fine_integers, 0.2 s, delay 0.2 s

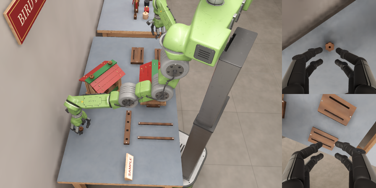R 476 -425 200, 0 0 -100, 84 -55 0, 32, tips 18 -24 146, 18 24 146, -18 24 147, -18 -24 146. L 509 427 45, 0 1 -100, -4 -100 -1, 34, tips 18 25 146, 18 -25 147, -18 -25 147, -18 25 147. Base. Camera -148 843 1254, 32 -54 -78, -85 -52 1
47599,-42535,20026,27649,14903,-68,3217,1823,-2414,14645,1842,2403,14620,-1842,2374,14652,-1842,-2391,14626,50896,42723,4480,-31349,640,-60,3389,1842,2502,14625,1842,-2487,14652,-1842,-2462,14663,-1842,2493,14672,0,0,0

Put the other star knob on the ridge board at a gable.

47595,-42521,20030,27647,14900,-49,3242,1827,-2413,14650,1842,2393,14625,-1842,2383,14647,-1842,-2347,14597,51012,42689,4122,-31348,638,-60,3444,1842,2499,14629,1842,-2459,14664,-1842,-2494,14670,-1842,2525,14679,-8,2,0
